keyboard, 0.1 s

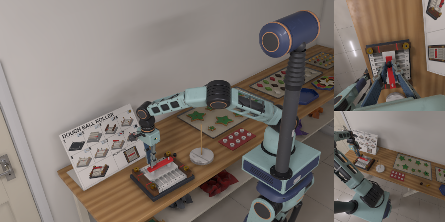R -142 1065 1296, -1 100 0, -68 0 73, 16. Base. Camera 1210, -3 52 85, 100 6 0

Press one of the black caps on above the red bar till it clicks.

> f3 s1 x9
